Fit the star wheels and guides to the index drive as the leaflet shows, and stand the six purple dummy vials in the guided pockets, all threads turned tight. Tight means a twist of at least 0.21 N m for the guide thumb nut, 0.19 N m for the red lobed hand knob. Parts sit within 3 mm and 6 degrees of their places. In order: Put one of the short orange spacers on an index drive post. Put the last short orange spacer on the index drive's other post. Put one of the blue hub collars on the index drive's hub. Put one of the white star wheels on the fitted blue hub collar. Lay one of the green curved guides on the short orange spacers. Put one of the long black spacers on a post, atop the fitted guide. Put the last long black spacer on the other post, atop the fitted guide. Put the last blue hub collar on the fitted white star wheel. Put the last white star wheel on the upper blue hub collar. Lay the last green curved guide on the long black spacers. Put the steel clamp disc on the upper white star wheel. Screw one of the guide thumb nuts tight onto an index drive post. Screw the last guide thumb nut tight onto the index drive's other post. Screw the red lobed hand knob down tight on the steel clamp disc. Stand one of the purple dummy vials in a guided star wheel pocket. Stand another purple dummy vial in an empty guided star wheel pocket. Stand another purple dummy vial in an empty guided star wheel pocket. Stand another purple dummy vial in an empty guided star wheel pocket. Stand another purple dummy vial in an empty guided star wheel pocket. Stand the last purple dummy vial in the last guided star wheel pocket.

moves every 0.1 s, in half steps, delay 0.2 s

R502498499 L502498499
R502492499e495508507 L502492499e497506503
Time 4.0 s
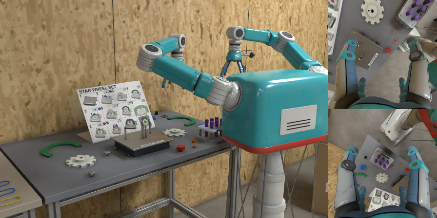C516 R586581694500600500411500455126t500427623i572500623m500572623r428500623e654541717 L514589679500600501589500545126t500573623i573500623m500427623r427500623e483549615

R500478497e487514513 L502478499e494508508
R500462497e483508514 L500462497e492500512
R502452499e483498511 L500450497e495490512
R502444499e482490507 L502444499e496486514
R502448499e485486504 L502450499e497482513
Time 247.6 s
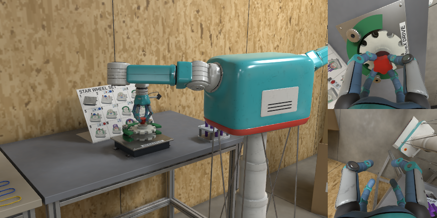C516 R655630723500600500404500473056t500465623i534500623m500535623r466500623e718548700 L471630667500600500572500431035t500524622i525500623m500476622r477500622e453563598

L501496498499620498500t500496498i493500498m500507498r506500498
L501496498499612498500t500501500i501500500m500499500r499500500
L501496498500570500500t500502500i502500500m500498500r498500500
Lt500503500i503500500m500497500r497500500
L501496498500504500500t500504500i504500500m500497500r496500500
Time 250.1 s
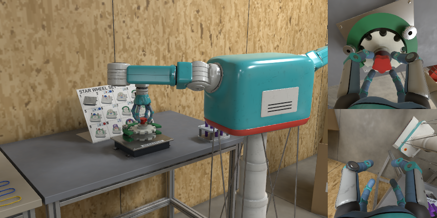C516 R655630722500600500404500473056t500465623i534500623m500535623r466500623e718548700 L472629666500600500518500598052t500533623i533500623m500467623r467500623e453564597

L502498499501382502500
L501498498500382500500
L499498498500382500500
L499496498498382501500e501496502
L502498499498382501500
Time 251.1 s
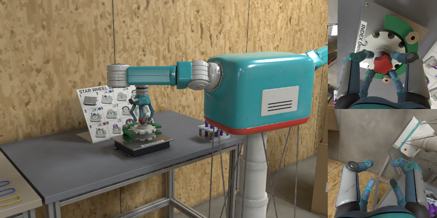C516 R655630722500600500404500473056t500465623i534500623m500535623r466500623e718548700 L472629666500600500416500446049t500531623i531500623m500469623r469500623e453565597

L500498500500426500500t500496500i495500500m500505500r504500500
L501496498500476500500t500502500i495500500m500505500r498500500
L503496497500542500500i495500500m500505500r498500500
L501498498500592500500t500491497i489500496m500512496r514500495
L499498498502614499500t500480492i477500488m500523488r528500487
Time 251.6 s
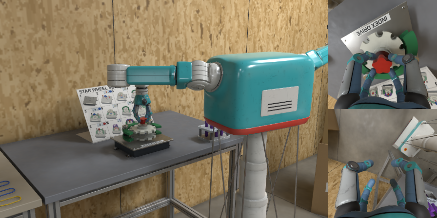C516 R655630723500600500404500473056t500465623i534500623m500535623r466500623e718548700 L472629666500600500436500423040t500527623i525500623m500474623r470500623e453565597

L500498500502618499500t500472485i468500479m500533478r538500478
L500498500500620500500t500477489i475500486m500526485r530500485
L500496500500620500500t500479490i477500488m500524487r528500486
L502496499499620498500i479500488m500523488
L502496501499620498500t500480491i479500489m500522489r527500487
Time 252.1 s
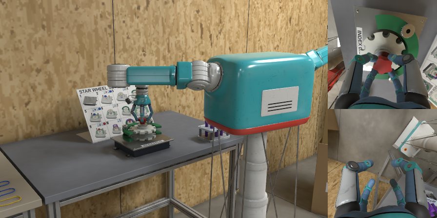C516 R655630722500600500404500473056t500465623i534500623m500535623r466500623e718548700 L471630666499600500402499522034t500525623i521500621m500478622r474500622e453565597

L502496501499620498500t500477489i476500487m500525487r530500485e499492502
L504496499501618498500t500475487i473500484m500528484r532500482
L504496499499618498500t500473486i471500482m500530481r535500480
L504496499499620498500t500474486r534500480
L506496498499620498500i472500483m500529482
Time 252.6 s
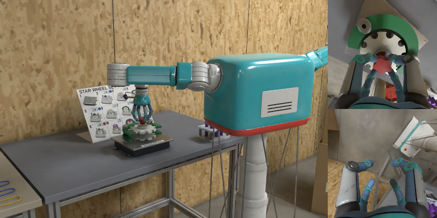C516 R655630723500600500404500473056t500465623i534500623m500535623r466500623e718548699 L471630667500600500488500599034t500525623i521500621m500478622r474500622e453564597

L506496498499620498500
L505496497499620498500
L505496497499620498500
L505496495500620500500e501492502
L505496495500620500500i473501484m500528483r534500481
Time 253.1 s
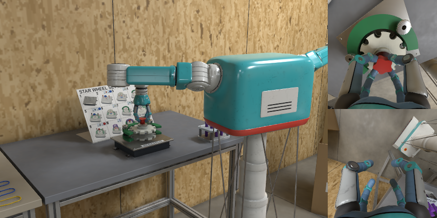C516 R655630723500600500404500473056t500465623i534500623m500535623r466500623e718548699 L471630667500600500584500554034t500525623i521500621m500478622r474500622e453564597

L505496495500618500500
L502496493498618501500
L502496493498620501500
L500496494499620498500
L500496494499620498500
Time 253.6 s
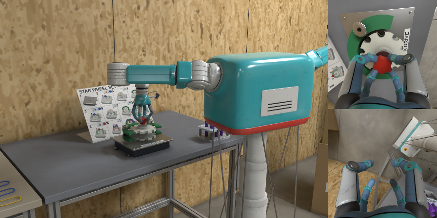C516 R655630723500600500404500473056t500465623i534500623m500535623r466500623e718548700 L472630667500600500591500458034t500525623i521500621m500478622r474500622e453564598

L500496494500618500500t500480491i479501489m500522489r527501487
L498496494500618500500t500493498i492500497m500508497r510500497
L499496496500612500500t500501500i501500500m500499500r499500500e498492501
L499498496500570500500t500502500i502500500m500498500r498500500
L499498496500524500500t500503500i502500500m500497500r497500500
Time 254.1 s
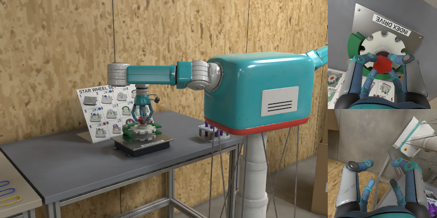C516 R655630723500600500404500473056t500465623i534500623m500535623r466500623e718548700 L472630667500600500505500400037t500527623i523500622m500476622r473500623e453563598

L499498498500504500500t500503500i503500500m500497500r496500500
L499498498t500505500i508500500m500492500r495500500
Li509500501r497500500
Li506500501m500495501r498500500
L500496500500492500500
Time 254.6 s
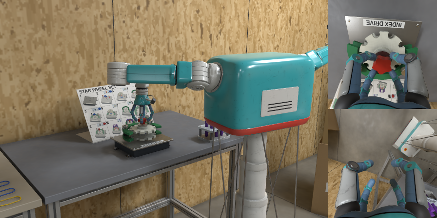C516 R655630722500600500404500473056t500465623i534500623m500535623r466500623e718548700 L472630666500600500494500400051t500533623i532500623m500468622r467500623e453563598

L500496500500450500500
L502498499500406500500
L501498498501386502500
L501498498501382502500
L499498498500382500500
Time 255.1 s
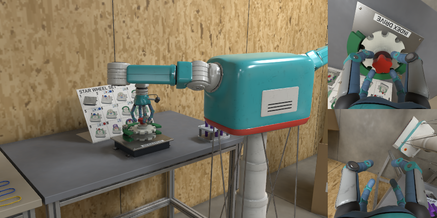C516 R655630722500600500404500473056t500465623i534500623m500535623r466500623e718548700 L472630666500600500549500413053t500533623i533500623m500467623r467500623e453563598

L500498500500382500500
L500498500498382501500e499494502
L499498498498382501500
L499496498501382502500
L501496498501382502500
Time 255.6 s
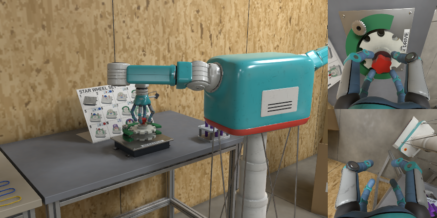C516 R655630722500600500404500473056t500465623i534500623m500535623r466500623e718548700 L471630667500600499600500505053t500533623i533500623m500467623r467500623e453563598

L502496499501382502500
L502498499500382500500
L502498499500382500500
L499498498499382502500
L499498498499382502500
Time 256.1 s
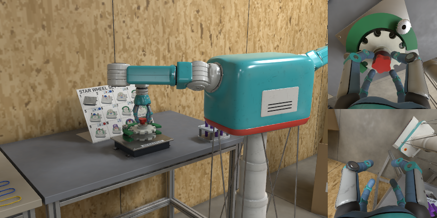C516 R655630723500600500404500473056t500465623i534500623m500535623r466500623e718548700 L472630666500600500540500592053t500533623i533500623m500467623r467500623e453564597

L500498500501382502500e499498498
L502498499500382500500
L501496498500382500500
L499498498501382502500
L499498498499380502500
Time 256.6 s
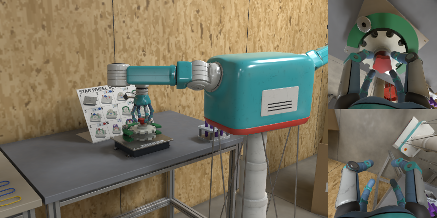C516 R655630722500600500404500473056t500465623i534500623m500535623r466500623e718548700 L472630666500600500428500569053t500533623i533500623m500467623r467500623e453564597

L502498499498380501500e499496502
L502496499500382500500
L499496498501382502500
L499496498500382500500t500496500i496500500m500505500r504500500
L501498498500382500500t500495500i495500500r510500500
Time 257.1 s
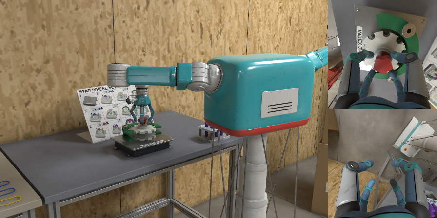C516 R655630722500600500404500473056t500465623i534500623m500535623r466500623e718549699 L471630666500600500406500465053t500533623i533500623m500467623r467500623e453564597

L502498499498390501500t500495500i495500500m500505500r505500500
L500498500500428500500t500495500i495500500m500506500r505500500
L500498500500476500500t500495500i495500500m500506500r499500500
L499498498500540500500t500498499i496500499m500505498r504500499
L499498498500592500500t500490495i483500493m500518492r518500493
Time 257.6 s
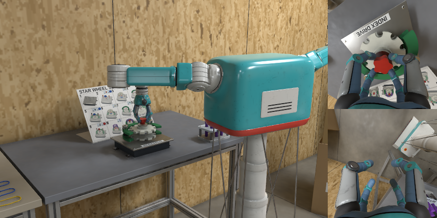C516 R655630723500600500404500473056t500465623i534500623m500535623r466500623e718549699 L472630666500600500446500416040t500526623i527500623m500473624r473500623e453565597

L499498498500614500500t500482491i474500486m500529485r529500486
L501498498500618500500t500479489i469500481m500533480r532500481e500494500
L501496498502620499500t500478488i467500479m500536477r533500479
L501496498501620498500i468500480
L501496498499620498500
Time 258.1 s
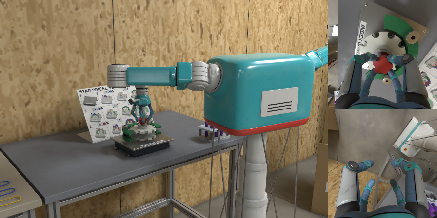C516 R655630723500600500404500473056t500465623i534500623m500535623r466500623e718548700 L471630667500600500401500511035t500522621i524500622m500474623r476500622e453565597

L503496497500620500500r533500479
L503496497500620500500
L503496497500620500500
L503496497499618498500e498490501
L503496497501618498500
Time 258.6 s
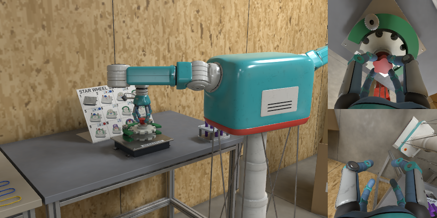C516 R655630723500600500404500473056t500465623i534500623m500535623r466500623e718548700 L471630667500600500456500590035t500522621i524500622m500474623r476500622e453565597

L503496497501620498500
L503496497499620498500
L503496497500620500500
L501496496500620500500
L501496496499620498500
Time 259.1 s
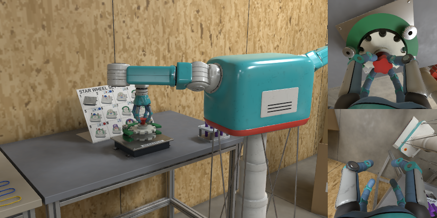C516 R655630723500600500404500473056t500465623i534500623m500535623r466500623e718548699 L471630667500600500570500571035t500522621i524500622m500474623r477500622e453564598

L501496496499618498500
L501496496499618498500i467499480m501536477r533499479
L501496496499620498500e500492500
L501496498499620498500
L501496498500620500500t500480489i467499480m501536477r533499479
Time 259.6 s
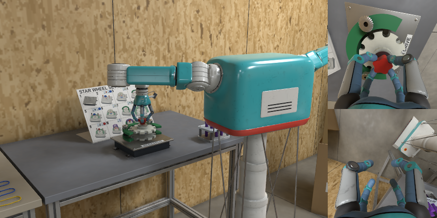C516 R655630723500600500404500473056t500465623i534500623m500535623r466500623e718548700 L471630667500600500595500468035t500522621i524500622m500474623r477500622e453564598

L501496498500620500500i468499480m501536477r533499479
L501496498499618498500t500484493i474499487m501529485r526499486
L501496498499618498500t500494498i490500497m500511497r510500497
L501496498499612498500t500501500i501500500m500499500r499500500
L501496498500570500500t500502500i502500500m500498500r498500500
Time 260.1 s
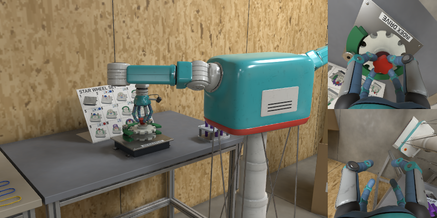C516 R655630723500600500404500473056t500465623i534500623m500535623r466500623e718548700 L472630667500600500525500403036t500523622i524500622m500474623r476500622e453564598

L499498498500526500500t500503500i503500500m500498500r498500500
Lt500504500i503500500m500497500r497500500
Lt500506501i505500500m500496500r494500500
L502496499t500506501i505500501m500496500r494500500
hold
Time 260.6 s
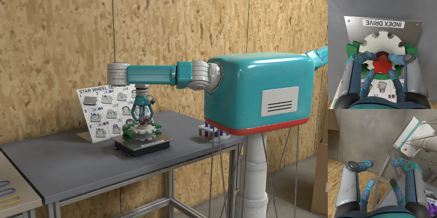C516 R655630722500600500404500473056t500465623i534500623m500535623r466500623e718548700 L471630666500600500493500400047t500529622i529500622m500468623r470500623e453564597

L502496499500492500500i503500500
L500498500500450500500t500502500i502500500
L500498500500406500500e498494501
L499498498501384502500
L501496498499380502500
